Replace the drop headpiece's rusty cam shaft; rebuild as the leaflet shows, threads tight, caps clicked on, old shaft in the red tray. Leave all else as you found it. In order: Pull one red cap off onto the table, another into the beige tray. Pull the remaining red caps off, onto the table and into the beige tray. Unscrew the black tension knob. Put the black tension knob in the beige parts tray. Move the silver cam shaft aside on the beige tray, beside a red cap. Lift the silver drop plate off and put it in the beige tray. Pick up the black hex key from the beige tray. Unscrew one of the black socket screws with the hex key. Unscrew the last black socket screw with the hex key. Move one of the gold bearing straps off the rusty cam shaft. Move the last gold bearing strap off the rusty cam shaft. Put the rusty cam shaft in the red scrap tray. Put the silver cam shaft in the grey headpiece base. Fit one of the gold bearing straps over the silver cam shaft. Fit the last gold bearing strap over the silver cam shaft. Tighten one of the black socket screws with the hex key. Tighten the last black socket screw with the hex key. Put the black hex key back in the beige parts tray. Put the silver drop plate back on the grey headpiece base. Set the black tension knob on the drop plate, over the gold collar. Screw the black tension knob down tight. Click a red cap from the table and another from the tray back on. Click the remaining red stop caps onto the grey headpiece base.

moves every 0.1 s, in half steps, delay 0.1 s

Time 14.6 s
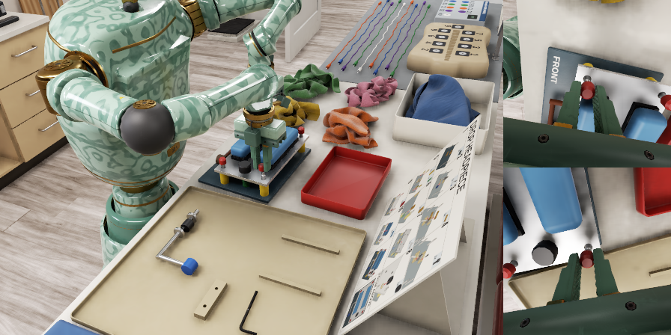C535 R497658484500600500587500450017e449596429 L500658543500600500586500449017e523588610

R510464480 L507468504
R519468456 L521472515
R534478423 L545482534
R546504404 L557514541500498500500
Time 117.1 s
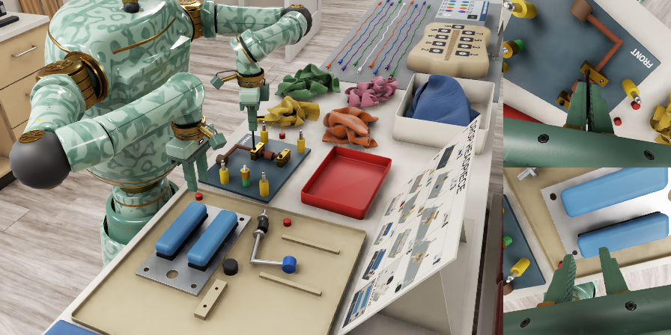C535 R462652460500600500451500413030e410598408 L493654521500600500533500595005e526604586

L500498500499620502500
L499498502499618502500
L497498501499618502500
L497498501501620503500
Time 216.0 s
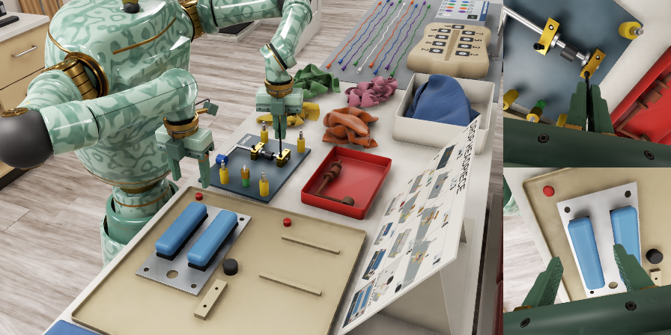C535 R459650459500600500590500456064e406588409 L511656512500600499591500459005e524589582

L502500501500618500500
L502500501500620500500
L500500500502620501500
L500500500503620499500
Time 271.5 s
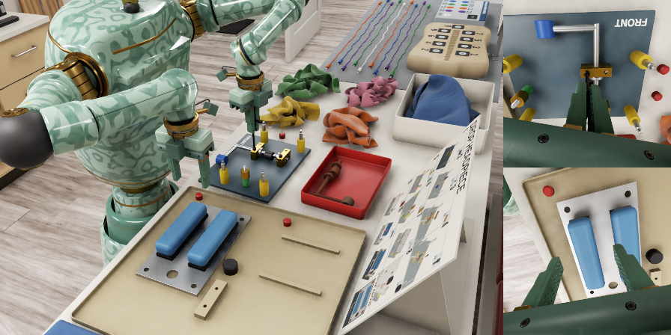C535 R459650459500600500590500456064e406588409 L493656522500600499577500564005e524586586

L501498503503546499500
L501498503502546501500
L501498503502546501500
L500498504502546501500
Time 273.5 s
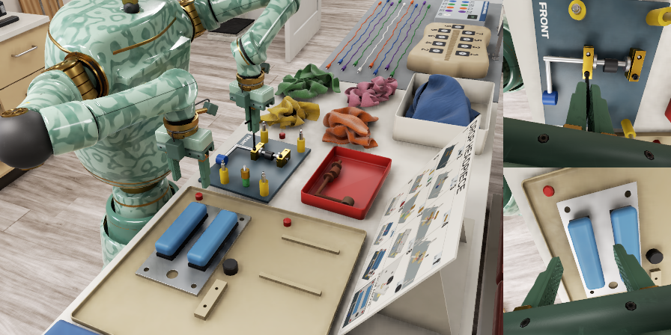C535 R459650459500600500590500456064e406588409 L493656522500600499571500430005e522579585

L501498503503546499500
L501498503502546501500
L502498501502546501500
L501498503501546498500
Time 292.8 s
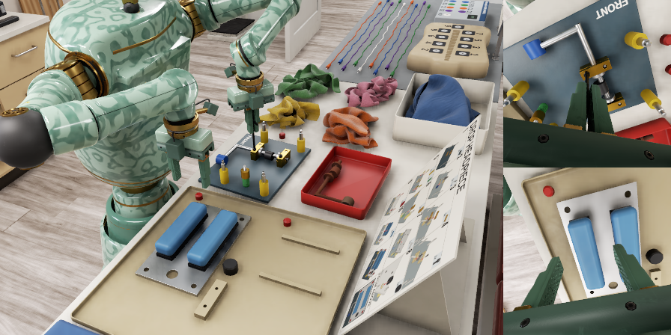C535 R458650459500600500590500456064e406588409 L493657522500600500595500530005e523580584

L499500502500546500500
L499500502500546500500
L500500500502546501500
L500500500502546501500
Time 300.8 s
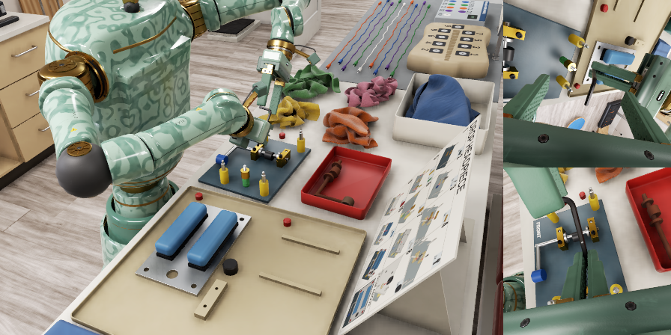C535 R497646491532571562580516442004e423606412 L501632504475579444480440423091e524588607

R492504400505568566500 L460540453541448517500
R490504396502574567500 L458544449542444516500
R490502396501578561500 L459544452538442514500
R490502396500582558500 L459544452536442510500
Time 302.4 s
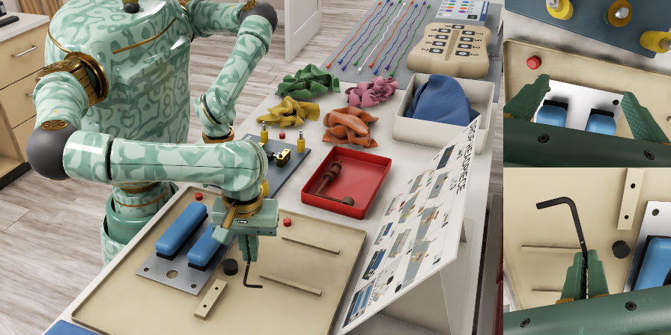C535 R490664406501600503404500527004e418597410 L475667473501600501590500456091e499588536

R499586478492520502500e514534504
R500562493e510524503
R500542500e508518502
R499536502
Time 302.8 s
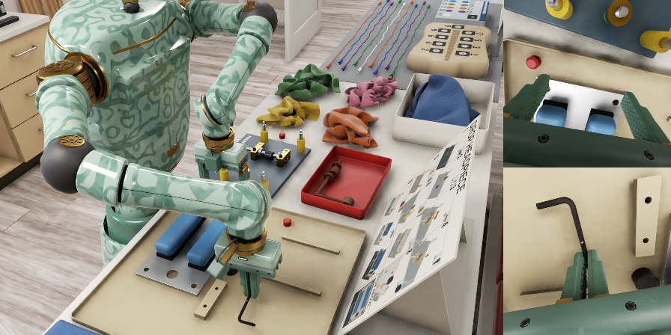C535 R490678403500600500407500536004e420603411 L475667473501600501590500456091e499588536

R499524502
R499510502
hold
hold
R500502500500500500518
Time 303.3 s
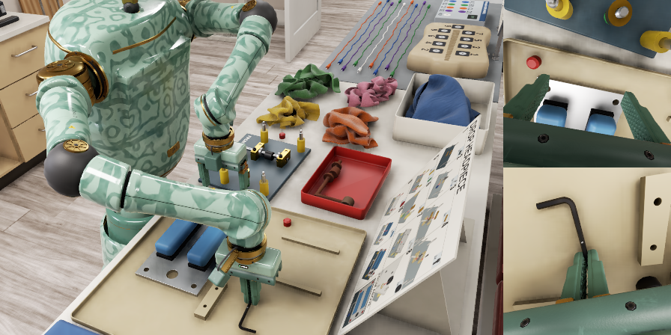C535 R490681403500600500407500535004e421605411 L475667473501600501590500456091e499588536

hold
hold
R497502501
R497494501
R497480501
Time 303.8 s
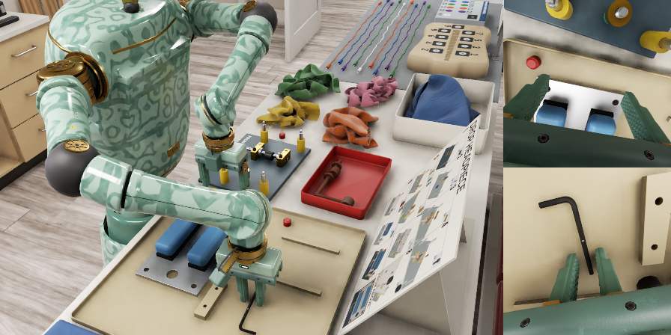C535 R490681403500600500407500536022e421605411 L475667473501600501590500456091e499588536

R497462501500498500500
R496450502500494500500 L499498502
R486444503500474500500
R471440506500442500500
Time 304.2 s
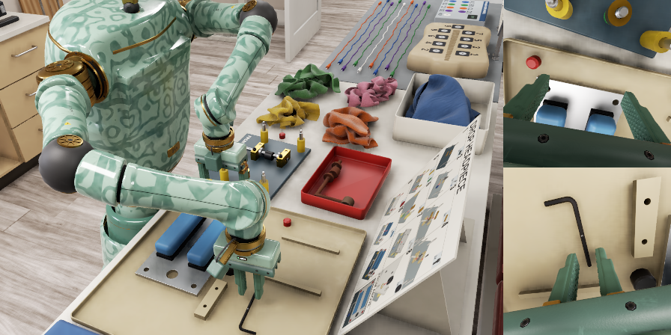C535 R489673403500600500405500531022e418600410 L475667473501600501590500456091e499588536

R455446508500418500500
R448460509499406502500
R447474511499402502500
R447484511501400503500
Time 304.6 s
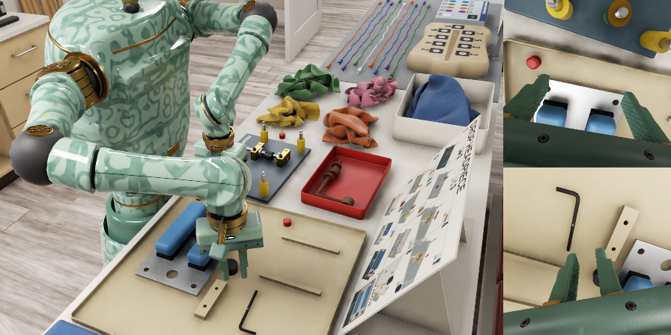C535 R480663405500600499404500472022e407595408 L475667473501600501590500456091e499588536

R448490509501400503500
R447494508501400503500
R446496510500400500500e450490498
R447498511500402500500e449494500
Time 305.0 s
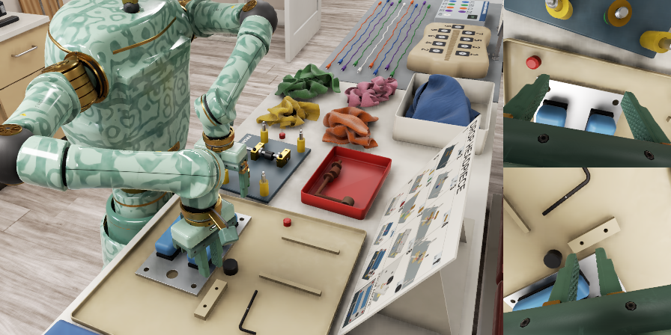C535 R469661406500600499448499414022e396593407 L475667473501600501590500456091e499588536

R447500511501402503500
R447502511501400503500
R448504509499400502500
R447506511499402502500
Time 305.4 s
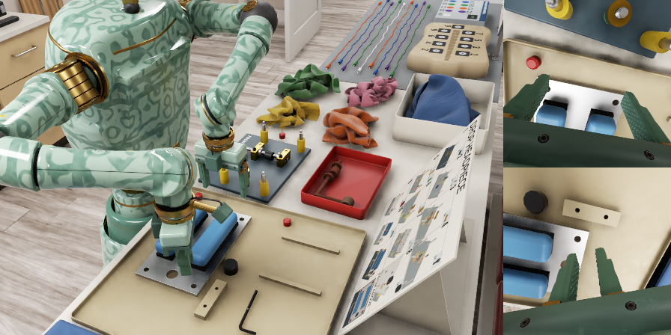C535 R457661408500600499519499402022e384595408 L475667473501600501590500456091e499588536

R447510511501402503500
R450514510501406503500
R458520508500418500500
R469528505500440500500
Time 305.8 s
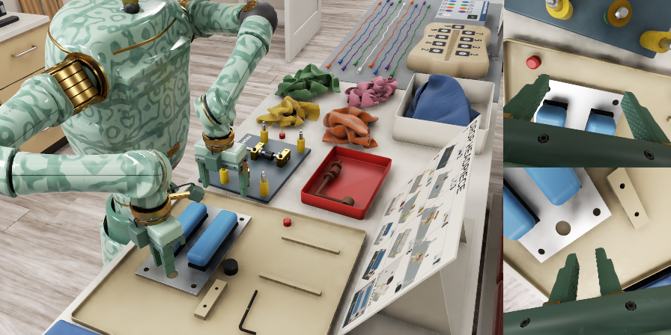C535 R447664410500600499578499438022e374600410 L475667473501600501590500456091e499588536

R481524505501464503500
R492512502
R497502501500498500500
hold
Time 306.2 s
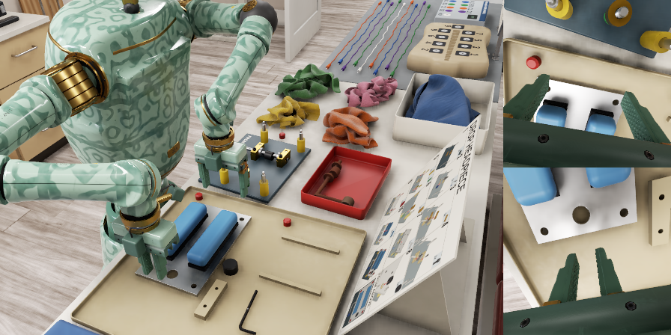C535 R443668411499600499590500457022e372601410 L475667473501600501590500456091e499588536

hold
R502498501500500500540 L498518499
R502502501500500500540 L498538496
R500522500500500500540 L497546498
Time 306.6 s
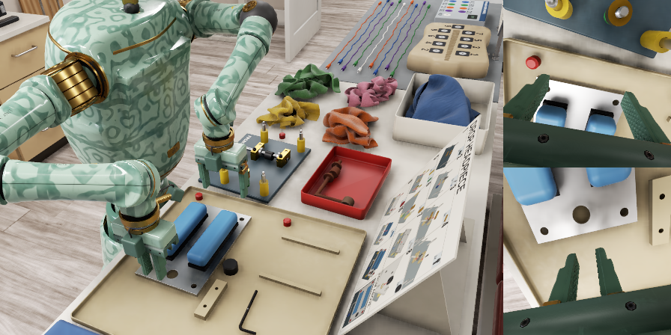C535 R444668411500600499590500457043e372601410 L475670473501600501590500456091e499591535

R499544502500500500531 L498544499
R501552503 L500536500
R501546503 L498526499
R500532504 L496514495
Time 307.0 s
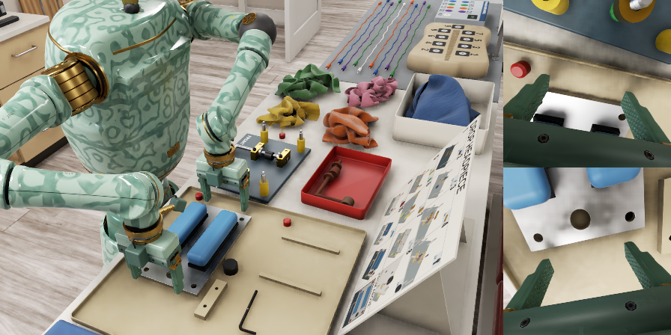C535 R444677411499600499590500457090e375602409 L475679472501600501590500456091e498596534

R502518508 L495504492
R504506509 L493498491
R505500512 L493500491
R507500516 L493500489
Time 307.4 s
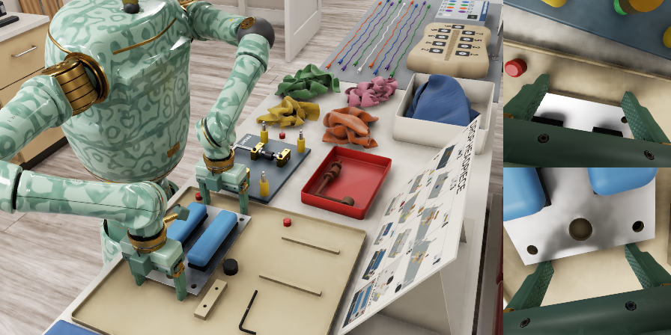C535 R444681412499600499590500457090e376602409 L474680471501600501590500456091e497597533

R509500520 L490500485
L490500482496500502500
hold
hold
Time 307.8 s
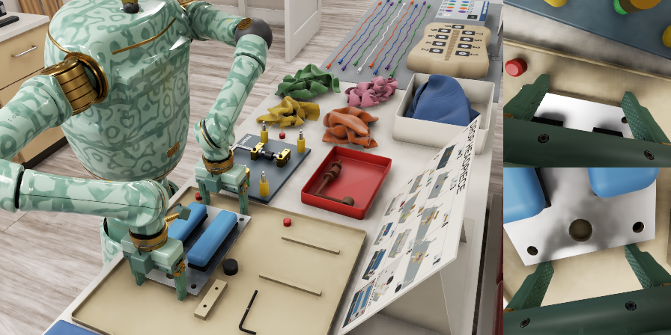C535 R444681412498600497590500457090e377602409 L474680471502600503590500456091e496597532

R509484520 L491484483
R509468520 L490468485493502503500
R507454520 L490452485
R504448521 L488446486
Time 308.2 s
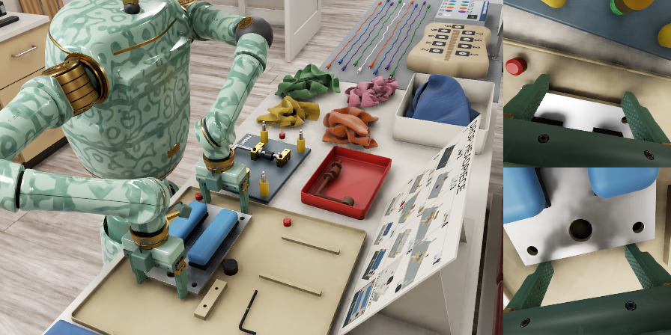C535 R445678412498600497590500457090e376601409 L475677471502600504590500456091e496594532

R507442523 L490442489
R512440526 L495438492
R515438534 L499438502
R517442542 L502440508
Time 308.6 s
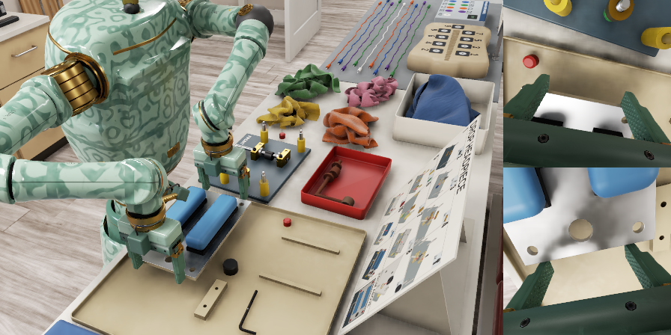C535 R445667413498600497590500457090e375600409 L476666473502600504590500456091e498586535

R523452551 L508450518
R528462559 L513458524492502505500
R529474564 L517472531e536488542
R529482568505500496500 L517480534492504505500
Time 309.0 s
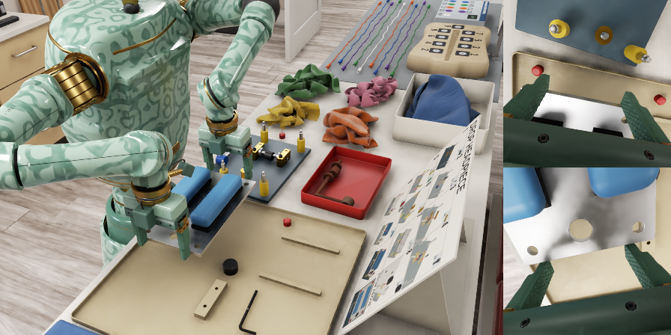C535 R449658421498600497590500456090e380596408 L480658480502600503590500455091e504580544

R533488571505500496500 L518488536
R534492569505500496500 L520490537
R534494569 L518492536495502504500
R534492569 L518490536495504504500
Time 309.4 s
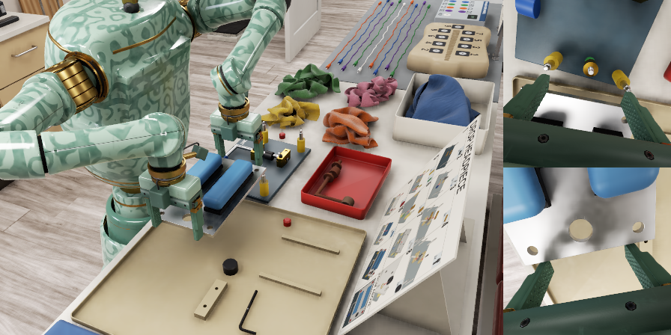C535 R455658432497600497589501455090e390593407 L486657491502600503589500454091e511578554

R534492569506500494500 L520490537
R534492569 L518492536
R534492569506500494500 L518492536
R535492567 L519492535493504503500
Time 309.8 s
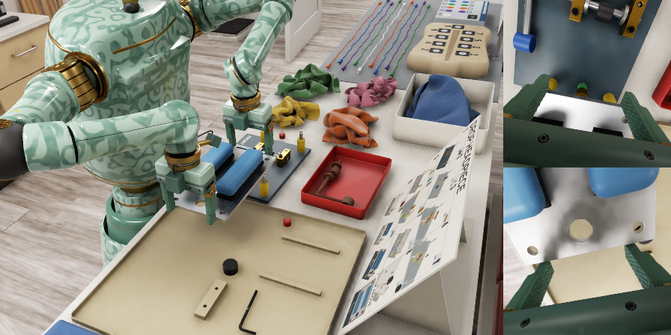C535 R460658443497600497589501454090e402591408 L493657502502600504589500454091e516577565

R535492567505500496500 L519492535
R534494569505502496500 L518490536
R535492567 L520490537492504505500
R535492567 L521492536
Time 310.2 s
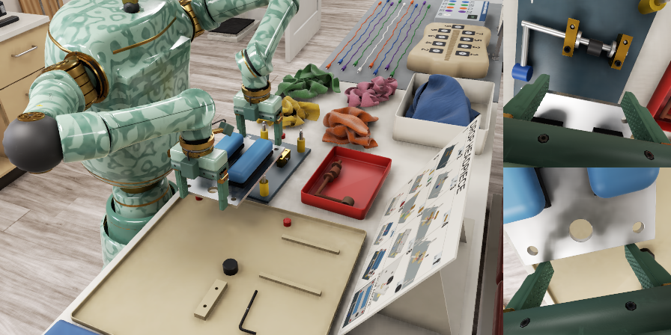C535 R466658454497600497588501453090e415590410 L499657513502600504588500452091e520575576

R535492567 L520492537
R535492567504500493500 L520492537493504503500
R537492566 L520492537
R537492566506500494500 L520492537
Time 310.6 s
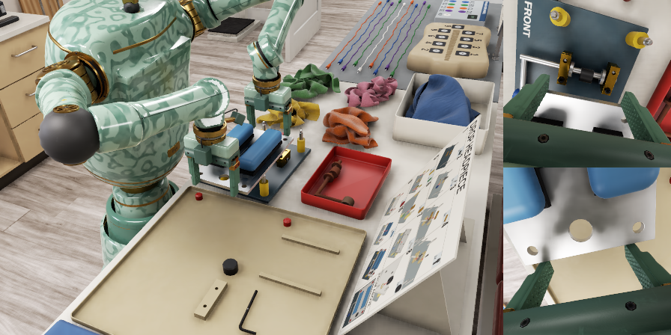C535 R472658466497600497588501452090e427590415 L505657523502600503587500451091e521575588

R537492566 L520492537495504504500
R536492565504502493500 L521492536
R537492566 L520492537
R536494565505500491500 L518494536
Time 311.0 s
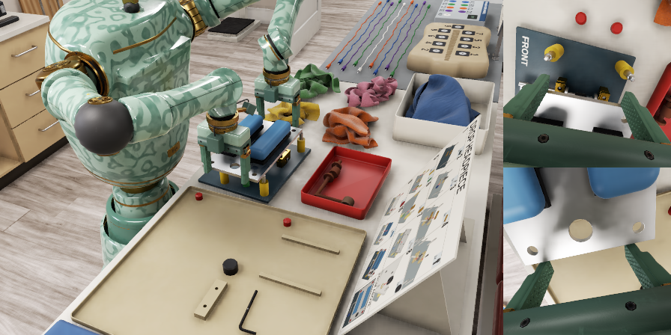C535 R477658477496600496587502451090e439590422 L512657534501600503587500450091e521575601

R532502556 L511502528
R526508543 L505510515
R518504529 L498506499495502504500
L493498491
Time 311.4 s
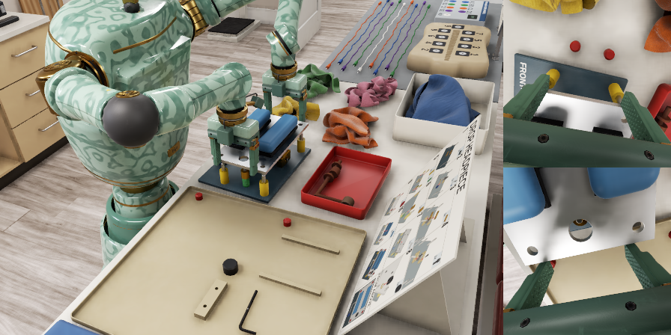C535 R481660485497600497587501451090e445592426 L516659542502600503587500450091e521577607

hold
L489492487
R511492513504500493500
hold
R510496515 L490496485493504503500
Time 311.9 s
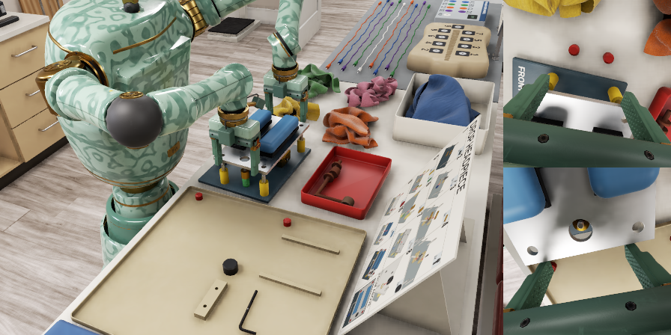C535 R482660485496600497587502451090e445592426 L516659542502600503587500450091e521577607

R510498515504502493500 L489500484
R510502515 L489502484
R510504515 L489504484
R510506515 L489506484
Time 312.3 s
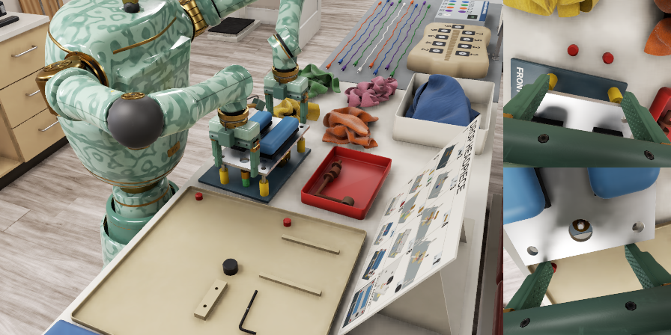C535 R481662485496600496587501450090e446593426 L517661542502600503586500449091e521578606

R511504516507500492500 L489506484
R512504514 L489506484
R512502514 L489504484
R511498516 L489500484
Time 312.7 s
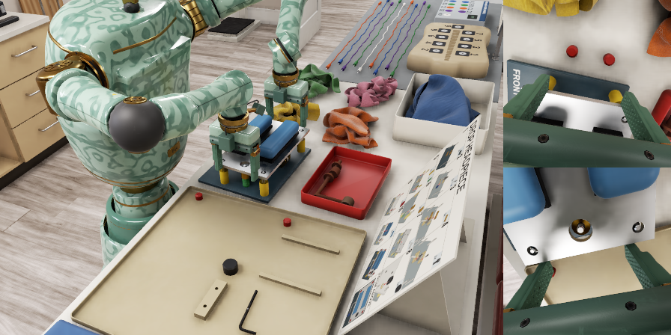C535 R481665485497600497587501450090e446595426 L517664542502600503586500449091e522579606

R511494516
hold
hold
R512498514 L489500484
R512504514 L489506484
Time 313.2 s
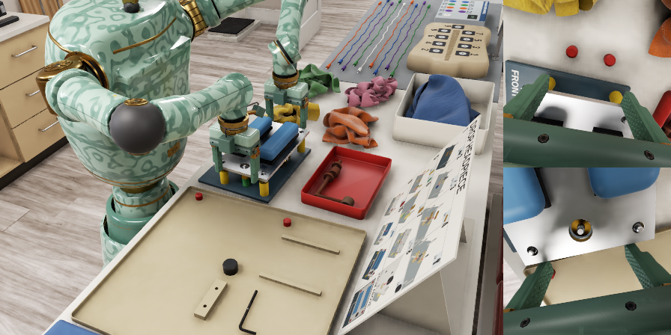C535 R481666485497600497587501450090e446595426 L517664542502600503586500449091e522580606

R512506514 L489510484
R511506516 L489508484
R510506515 L489506484
R511502513 L489502484
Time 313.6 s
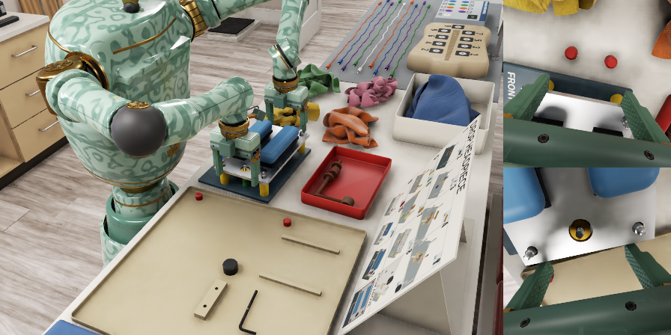C535 R481669485497600497587501450090e446597426 L517668542502600503586500449091e523582605

R511498513 L489498484
hold
hold
R508496507 L492496490
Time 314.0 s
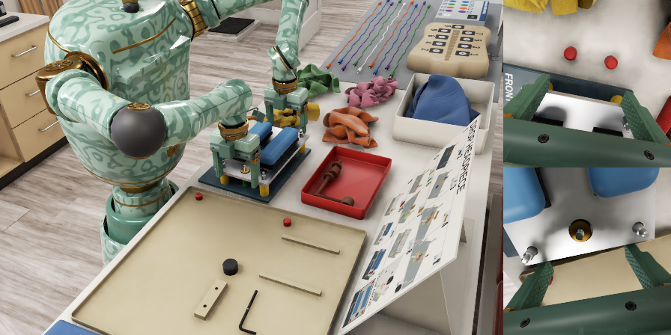C535 R481669485498600497587500450090e446597426 L517668542502600503586499449091e523582605

R503496502 L497496498
R497494493 L500494507
R492490486 L503492514498502503500
R490484485 L505484515
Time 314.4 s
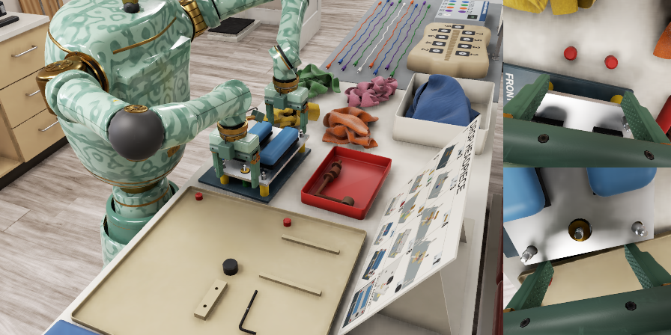C535 R481669484499600499587500450090e443597424 L517668543501600501586500449091e522582608

R494478490 L506478510
R497484493 L503482507
Le499492502
hold
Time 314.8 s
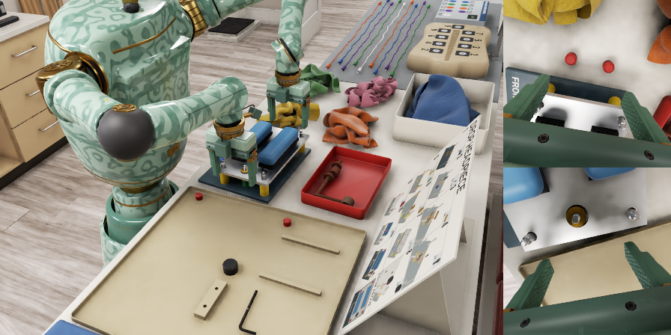C535 R480666482500600499587500450090e441596423 L518665545500600501586500448091e521580610

hold
R499482502500500500460 L500484500500500500460
R499468497500500500460 L500468500500500500460
R498470480500498500466 L501456503500500500461
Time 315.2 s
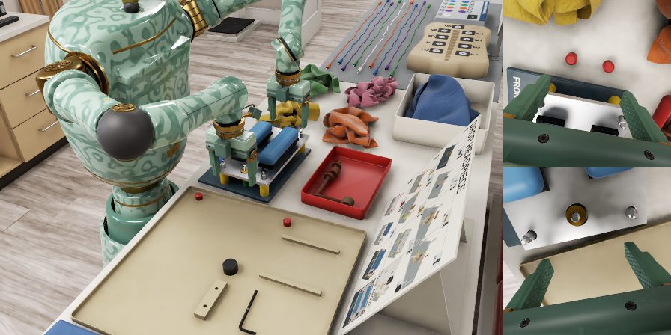C535 R480663482500600499587500450063e441594422 L518663545500600501586500448058e521579611

R496482456500496500500 L505452512
R497492419500492500500 L521454536
R495496390500490500500 L536462561500498500500
R495496376500490500500 L536480565
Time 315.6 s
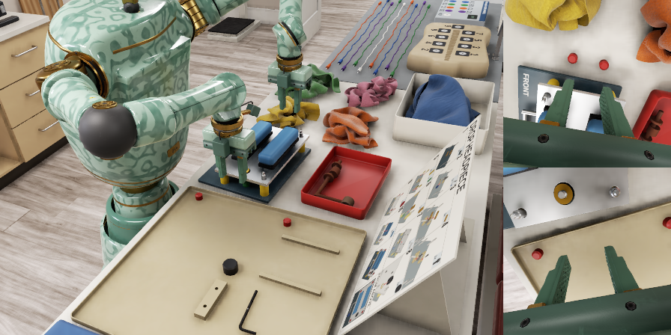C535 R480660469500600500589500454044e429592415 L521653550500600500586500448034e517575621

R495500371498488499500 L529496552500498500500e483520555
R496506365498488499500 L518502529e493522531
R497512368499488502500 Le498508511
R495530379499488502500 L501500503
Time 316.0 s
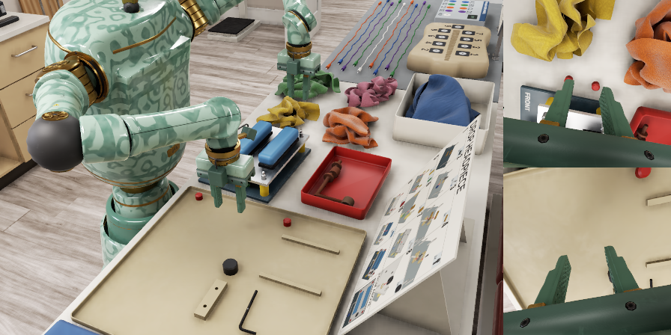C535 R479661442500600500592500461044e413592410 L527652559500600500586500449034e514579628

R496546397498490499500
R497554435 L499500502
R498550471
R500532493
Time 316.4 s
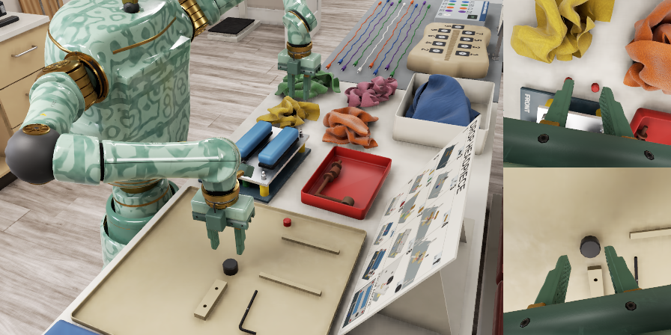C535 R478670424500600501594500467044e410597408 L527652559500600500586500450034e514578628

hold
hold
hold
hold
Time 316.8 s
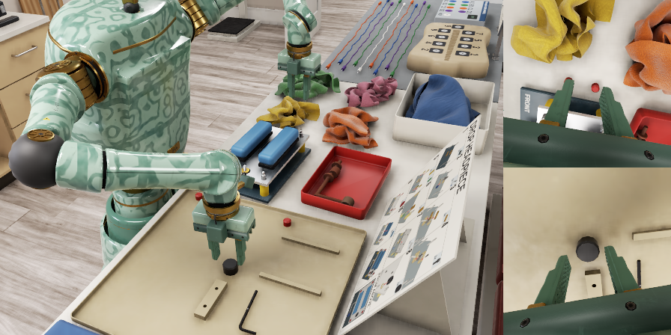C535 R478673423500600500594500467044e410598408 L527652559500600500586500450034e514578628

R500514500500498500500
R500528500500496500500
R499528502
R499518502
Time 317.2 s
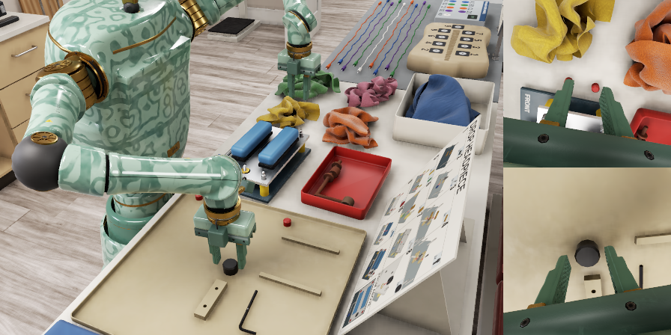C535 R478678423500600500595500468044e411599409 L527652559500600500586500450034e514578628

R500508500
hold
hold
hold
R499500502500500500460
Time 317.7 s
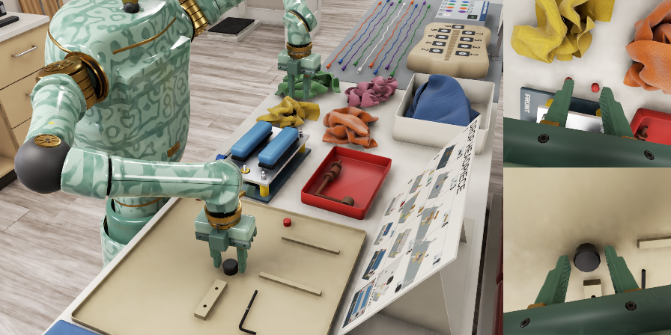C535 R479679423500600500595500468044e411600409 L527652559500600500586500450034e514578628

R499500502500500500460
R497500501500500500465
hold
R500490500
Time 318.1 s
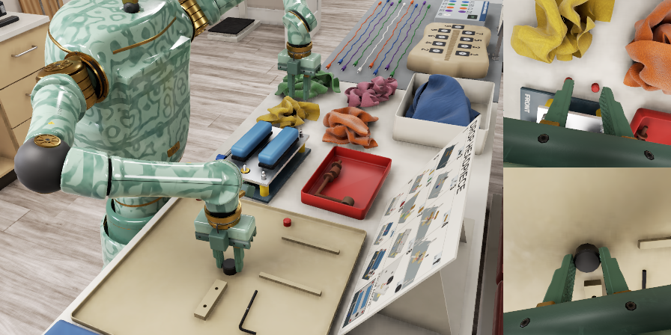C535 R478679423500600500595500468031e411600409 L527652559500600500586500450034e514578628

R500476500
R499462502500498500500
R499452502
R501438514500490500500
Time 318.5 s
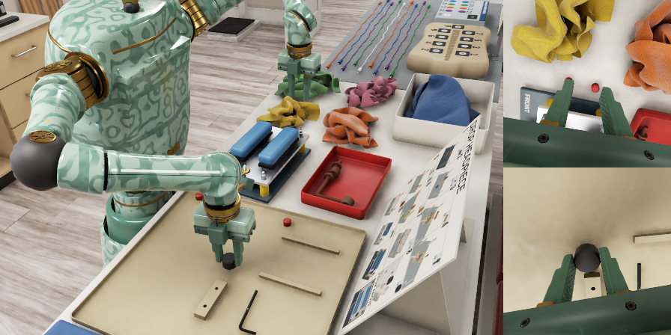C535 R478672424500600500595500469031e410597408 L527652559500600500586500450034e514578628

R506420534500474500500
R511416560499452502500
R515430588499430502500
R519452609499414502500
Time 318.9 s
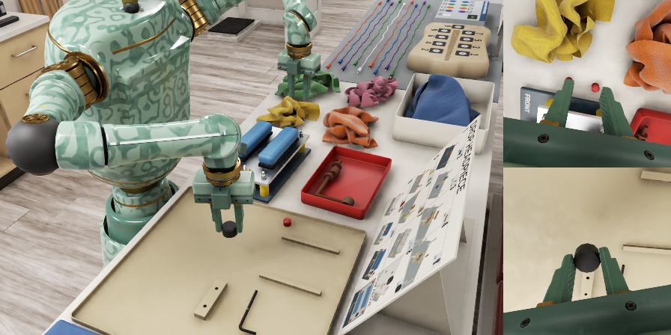C535 R481656436500600499600500502031e413589410 L527652559500600500586500450034e514578628

R520474619502406501500
R520488623502402501500e576470536
R520496623502402501500e581472544
R522498624500402500500e584480550
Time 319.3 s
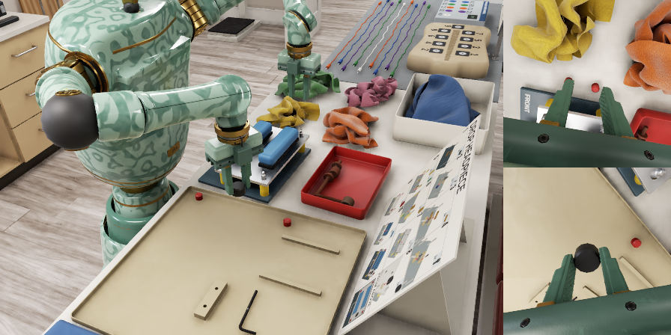C535 R485652461499600499574501567031e429582417 L527652559500600500586500450034e514578628

R522502624501400498500e584492554
R519506621503404499500
R518510611502412501500
R515516588502430501500
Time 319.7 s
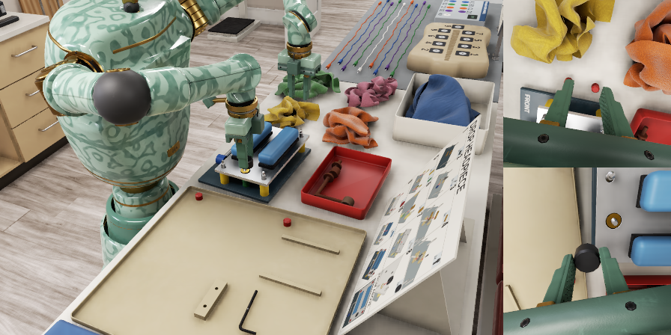C535 R489653486500600499513501599031e446581430 L527652559500600500586500450034e514578628

R508524553501458498500
R504520525501480498500 L498498499
hold
R501502503
